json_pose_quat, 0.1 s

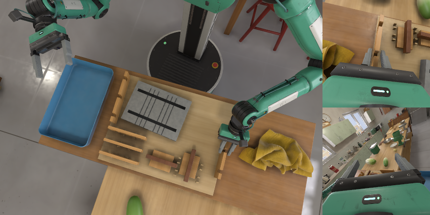R 605 -247 405, 76 65 -7, 58 -72 -38, 110. L 555 388 74, 64 11 -76, 17 -99 0, 26. Camera 700 180 1051, -19 -11 -97, -45 90 -2
{"right": {"position": [0.605, -0.247, 0.405], "rotation": [0.355, -0.722, -0.118, -0.581], "gripper": 0.110}, "left": {"position": [0.555, 0.388, 0.074], "rotation": [0.027, -0.934, -0.080, -0.346], "gripper": 0.026}}

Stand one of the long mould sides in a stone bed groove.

{"right": {"position": [0.605, -0.246, 0.405]}, "left": {"gripper": 0.000}}
